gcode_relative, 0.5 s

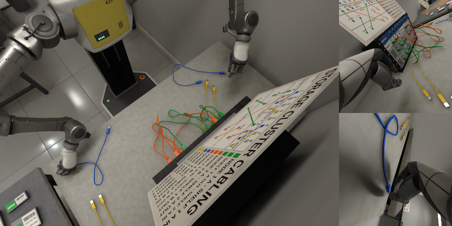R 423 -585 29, -25 -77 -58, 95 -31 0, 14, tips 15 30 134, 17 72 136, 7 47 80, -11 43 71. L 623 347 193, 14 -21 -97, -66 71 -25, 11, tips 15 -31 134, 16 -70 135, 7 -47 80, -11 -43 71. Base. Camera 830 -220 941, -29 24 -93, 65 76 -1

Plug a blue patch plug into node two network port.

T1 G91 G1 X-0.7 Y-2.7 Z-15.8 A0.0 B0.0 C0.0 S13.6
T2 G91 G1 X0.0 Y0.3 Z-0.1 A0.0 B0.0 C0.0 S11.7
